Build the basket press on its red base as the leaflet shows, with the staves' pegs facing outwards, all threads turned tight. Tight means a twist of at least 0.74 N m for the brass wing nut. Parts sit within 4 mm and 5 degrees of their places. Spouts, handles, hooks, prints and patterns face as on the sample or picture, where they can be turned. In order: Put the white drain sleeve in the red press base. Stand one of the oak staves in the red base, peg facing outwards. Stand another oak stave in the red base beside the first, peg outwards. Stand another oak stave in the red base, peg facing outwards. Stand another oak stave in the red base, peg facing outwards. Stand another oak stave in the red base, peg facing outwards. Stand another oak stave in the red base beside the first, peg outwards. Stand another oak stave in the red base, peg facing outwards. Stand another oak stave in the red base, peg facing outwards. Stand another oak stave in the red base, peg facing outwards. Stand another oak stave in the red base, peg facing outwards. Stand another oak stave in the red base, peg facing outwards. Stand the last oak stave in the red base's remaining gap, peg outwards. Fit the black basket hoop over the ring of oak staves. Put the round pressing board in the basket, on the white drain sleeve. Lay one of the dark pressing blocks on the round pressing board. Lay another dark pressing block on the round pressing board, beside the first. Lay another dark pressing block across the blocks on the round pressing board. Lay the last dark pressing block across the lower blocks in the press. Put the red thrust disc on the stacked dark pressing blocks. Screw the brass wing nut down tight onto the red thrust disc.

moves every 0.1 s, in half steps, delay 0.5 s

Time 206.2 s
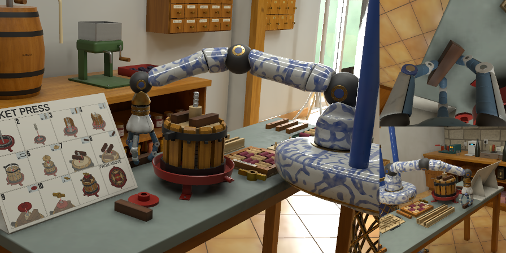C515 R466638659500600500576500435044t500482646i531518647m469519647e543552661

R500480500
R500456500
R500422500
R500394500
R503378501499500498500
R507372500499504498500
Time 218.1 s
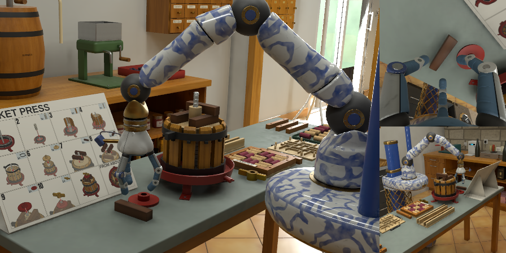C515 R472625559502600500555499584063t500461647i534520647m466520647e537513556

R498542501
R500538500
R501534502
R500528500
R500518500
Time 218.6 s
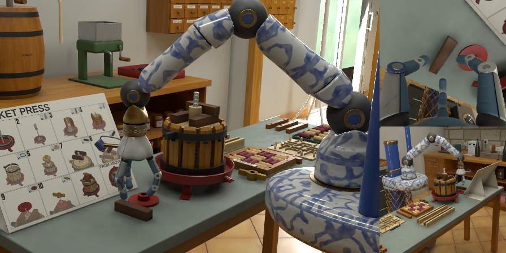C515 R472627559501600500557499582063t500461647i534520647m466520647e536515555

hold
hold
hold
Rt500518501i497498500m503498500
hold
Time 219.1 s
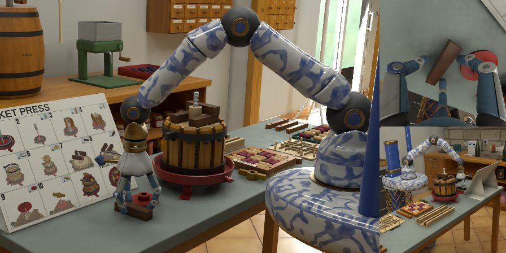C515 R472638559501600500557499582063t500461647i534520647m466520647e532520555

Rt500518499m503498500
hold
Rt500507498
Rt500509498i498498500m502498500
Rt500511497i498497500
Rt500512496i497495500m503495499
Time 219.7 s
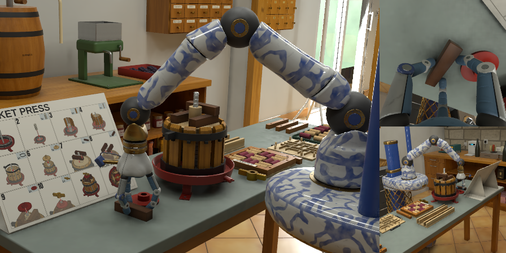C515 R472638559501600500557499582049t500476648i532519647m468519647e532521555

Rt500512495i497493499m503493498
Rt500511494i496491498m503490497
Ri496489497m503488497
hold
R500496500
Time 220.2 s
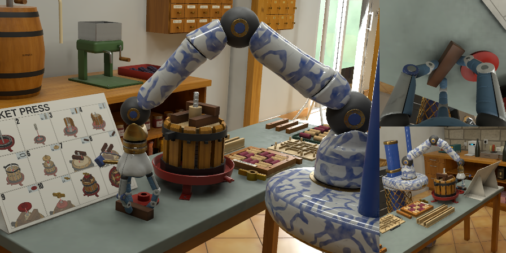C515 R472638559501600500557499582046t500482647i532520647m469520647e532521555

R500478500
R500456500
R503424501
R504398507
R512386521499502498500
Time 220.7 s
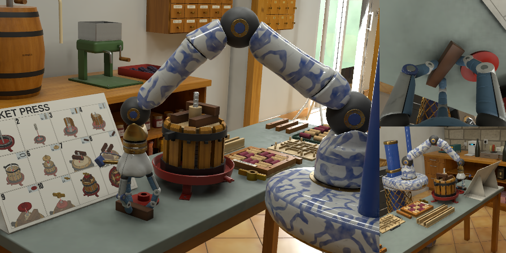C515 R472638559501600500557499582044t500481647i531519646m468518646e532521555

R521386536499504498500
R535396556
R545410573500504500500
R552424585499506498500
R557432592
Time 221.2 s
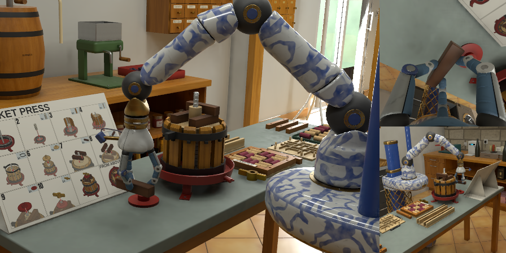C515 R472623560500600500557499582044t500481647i531518646m468518646e538512555

R558436594501504497500
R559436595502506499500
R559436595502506499500
R558438594501506497500
R551448583
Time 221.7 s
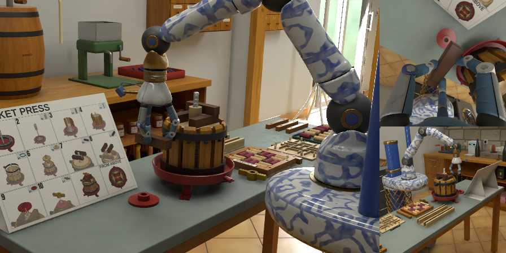C515 R482596576500600499560500580044t500481647i531518646m468518646e554499560

R542464568500504500500
R528486544
R513504522
R504508507
R501504502
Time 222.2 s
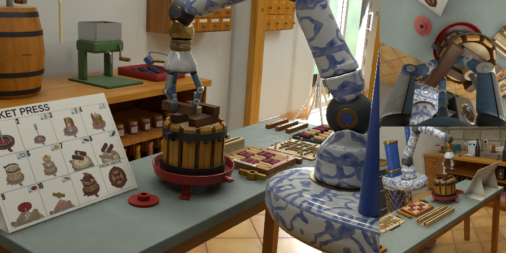C515 R499577604501600499564500577044t500481647i531518646m468518646e566493565

hold
hold
R500510500501496497500
R503522501501494497500
R501528502500496500500
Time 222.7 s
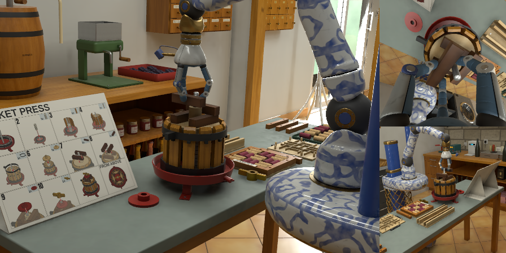C515 R504575612500600499565500576044t500481647i531518646m468518646e569493567

R501528502e500502512
R502526499
R500520500
R499510498
hold
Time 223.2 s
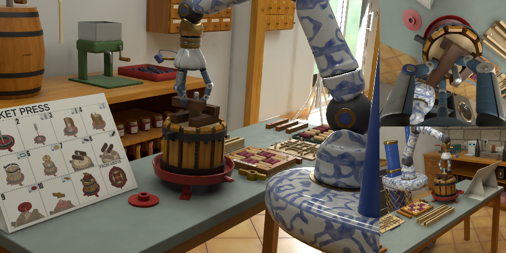C515 R505579612502600500563499578044t500481647i531518646m468518646e568493568

hold
R501502502t500501500i500500501m501500501
Ri500499500m500500501
R500500500t500499500i501500500m499500500
R500500500
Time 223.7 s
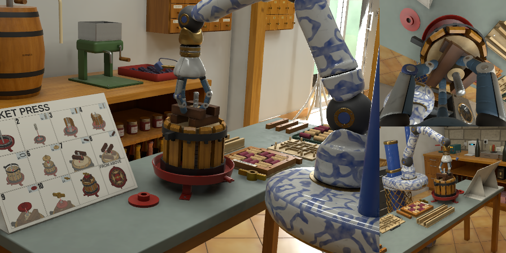C515 R505584612501600500563500578044t500481647i531518646m468518646e568494569

Rt500499499i502500499m498500499
Rt500498500i503501500m497501500
R501498502t500493499i506503500m494503500
R504496502t500484499i509504500m492505500
R504478502t500485499i506503500m494503500
R500462500i502501500m498501500
R493460492t500497500i498499500m501499500
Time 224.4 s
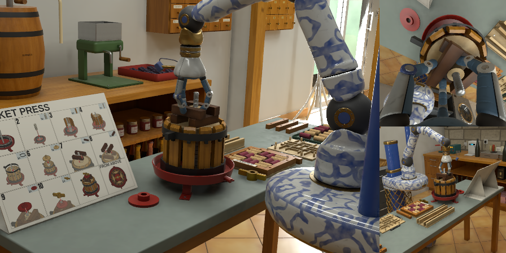C515 R505584612501600500563500578048t500479647i532520646m467519646e568494569

R483470482i497498500m503499500
R465496460i496497500m504498500
R445526437i496497500m504498500
R430546421498502501500i496498500m504497500
R424556415m504498500
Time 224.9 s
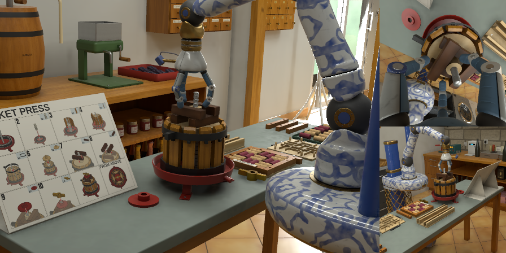C515 R505578612501600500563500578070t500462646i539523646m460523646e569493569

R428566417
R434580423500502500500i499499500
R447598438
R464614459
R481620479499500503500
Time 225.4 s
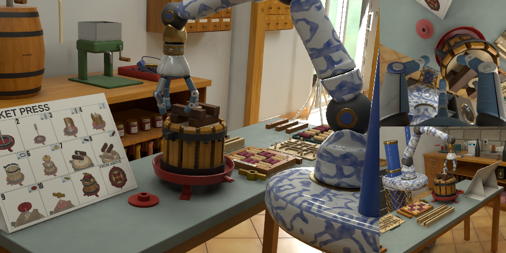C515 R491583597501600499563500577062t500462646i534520646m465520646e563495566

R493614492
R499588498
R500558500
R501530502
hold
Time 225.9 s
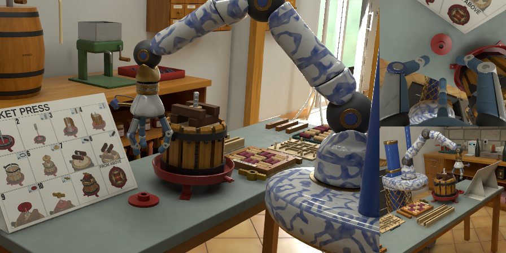C515 R477609581502600500564499577060t500462646i533519646m467519646e547505563

hold
hold
R500518500t500502500i498499500m502499500
R498538501500502500500t500505500i496498500m504498500
R498542501m504498500
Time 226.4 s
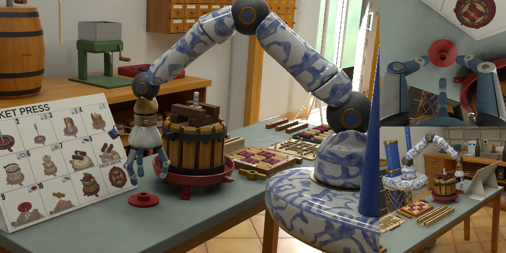C515 R477626580501600499564500577060t500462646i533519646m467519646e539514564

R498538501t500505500i496498500m504498500
R500536500t500505500i496498500m504498500
R500530500t500505500i496498500m504498500
R500518500t500505500i496498500m504498500
Rt500505500i496498500m503498500
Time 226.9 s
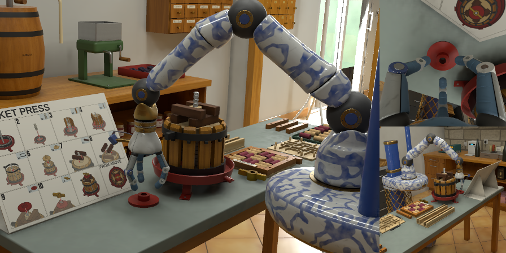C515 R477632580501600499565500576054t500465646i531518646m469518646e537516565

Rt500504500i497498500m503497500
Rt500504500i497498500m503498500
Rt500504500i497498500m504498500
Rt500499500i497498500m504498500
Rt500499500i496498500m504498500
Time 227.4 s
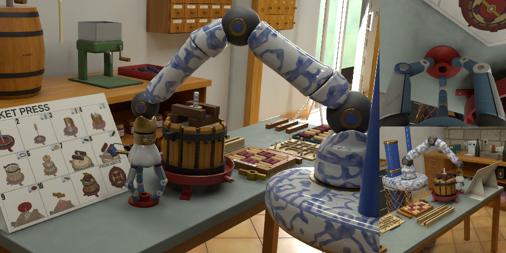C515 R476639580501600499565500576041t500473646i525515646m475515646e533520566

Ri496498500m504498500
Ri496498500m499500500
Rt500507498i493496497m508495497
Rt500520491i478487486m523487486
Rt500524487i472484480m530483480
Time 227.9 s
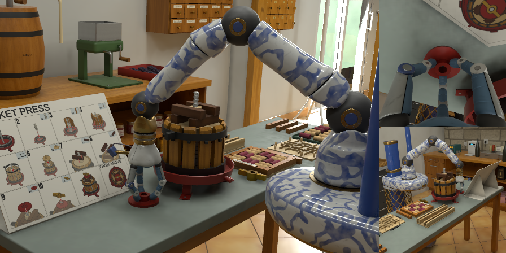C515 R476639580501600499565500576032t500476647i521512646m480512646e533520566

Rt500523488m528484481
Rt500522489i473484482
Rt500521489m528486482
hold
Rt500522489i472483481m529486481
Rt500523488i472483480m530485480
hold
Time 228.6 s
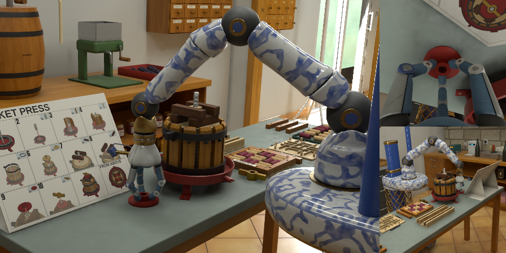C515 R476639580501600499565500576026t500478645i518511646m482509646e533521566

hold
hold
R500496500
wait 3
R503476501
R503454501i471482480m531486480
R500422500
R500396500t500526486i468481476m534484476e542452496
R503380501t500529483i464479471m536482472
R502374503t500530482i463479469m537481470
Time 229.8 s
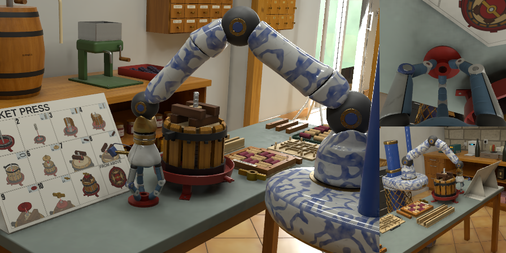C515 R476639580501600499565500576025t500478646i518511646m482510646e533521566

R503374512
R507376524t500529482
R513382539
R517386553
R522394566
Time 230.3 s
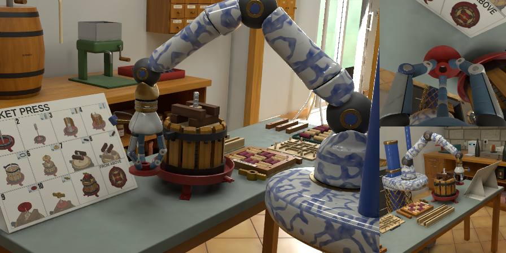C515 R477614581501600499565500576025t500479645i518510646m483510645e542510564

R529402573
R540412576
R552420576
R573440573
R591462567
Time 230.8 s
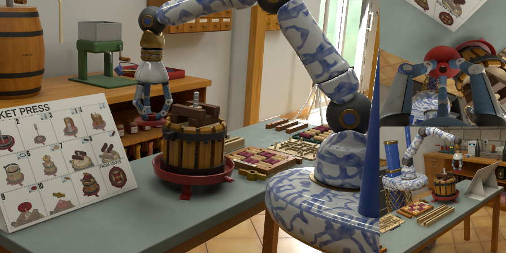C515 R479582590501600499565500576025t500479645i518511646m483510645e553501564

R594484554
R584502541t500528483m537482470
R555514526
R528518512
R508512502
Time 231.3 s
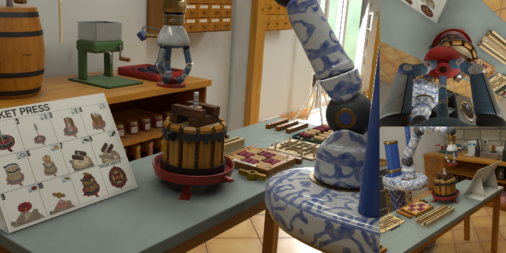C515 R492562609501600499565501576025t500479645i518511646m483510645e562496569

hold
R500498500
R500498500
hold
hold
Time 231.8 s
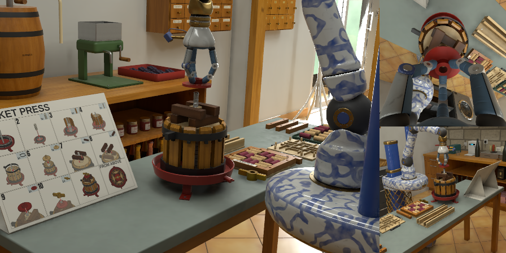C515 R510564619501600499565501576025t500479645i518511646m483510645e573492568

hold
R500500500
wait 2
Ri462479468m538483470
hold
R501500497502500499500t501528484i463479469
R498510497503500498500
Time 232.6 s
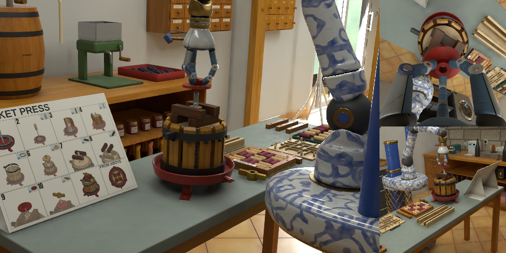C515 R510565619501600499565500576025t500479645i518511646m483510645e573492568

R498516497502500496500
R499516498
R500516500502500499500
R502518499
R500524500
R500532500
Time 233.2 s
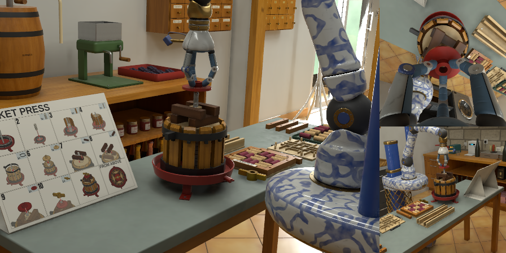C515 R510566618502600500565499576025t500480645i518511646m483511645e572492568

R502534499
R502524499
R500512500
R500504500
hold
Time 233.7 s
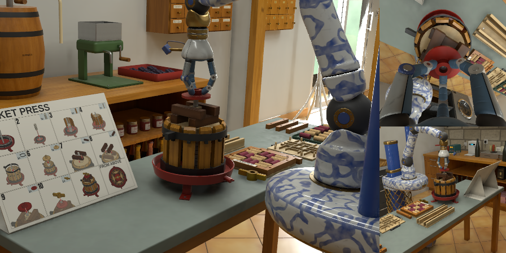C515 R510573618503600501565497576025t500480645i518511646m483511645e571492568

Rt501527485i462480469
hold
R500500500t500514493i478488487m521490488
Rt500499500i500499500m501500500
Ri501500500m499500500
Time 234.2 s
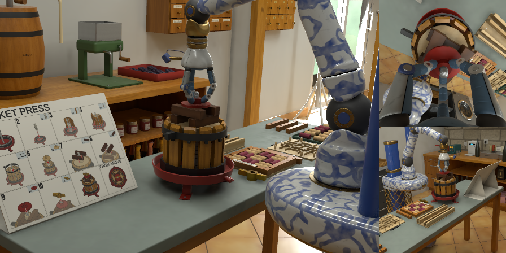C515 R510578618503600501565497576025t500480645i518511646m483511645e570493569

Rt500499500i501500500m499501500
Rt500499500i501501500m499501500
Rt500498500i501501500m499501500
R502488499t500490501i508505500m491505500
R502472499t500487501i511506500m488506500
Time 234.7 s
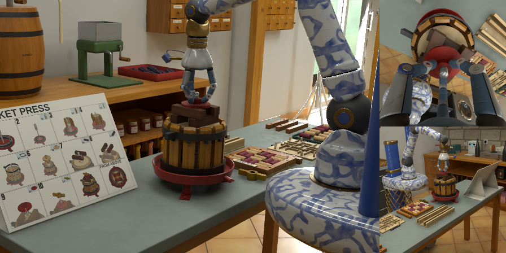C515 R510578618503600501565497576028t500478645i520512646m482512646e570493569

R509462499
R522464498
R548474495
R583486491498498501500
R605508494498496501500
R609534503498496501500
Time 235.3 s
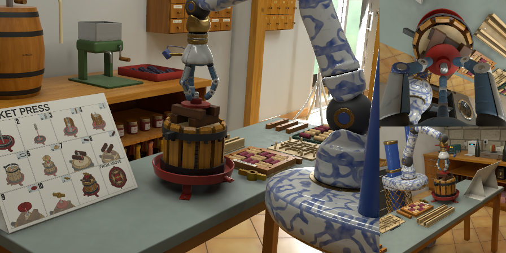C515 R510574618503600501565497576050t500466646i529517647m472517646e571492569

R596562518498496501500
R578584530500496500500
R563596537499496498500
R554602540499496498500
R548606542500496500500
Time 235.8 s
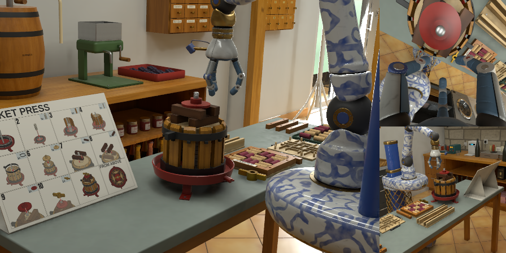C515 R530572617501600501563499577057t500463647i532519647m468519646e584487562

R544608539501496502500
R536608534
R528606528501498502500
R517590518e478534564
R508566509
